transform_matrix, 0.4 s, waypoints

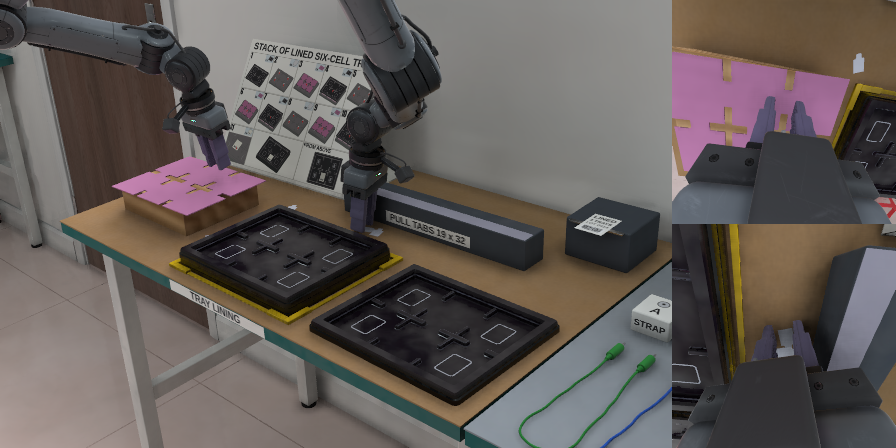R 361 -15 17, -4 13 -99, 96 28 0, 24. L 268 300 102, 21 0 -98, 0 -100 0, 24. Base. Camera -727 -1087 732, 62 66 -42, 70 -71 -7
right matrix: -0.275 0.961 -0.039 0.361 0.952 0.277 0.132 -0.015 0.138 -0.001 -0.990 0.017; gripper: 0.024
left matrix: 0.978 -0.002 0.209 0.268 -0.001 -1.000 -0.001 0.300 0.209 0.001 -0.978 0.102; gripper: 0.024
base: 0.000 0.000 0.000

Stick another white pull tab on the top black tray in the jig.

right matrix: -0.275 0.961 -0.038 0.361 0.952 0.277 0.132 -0.015 0.137 0.000 -0.991 0.013; gripper: 0.021
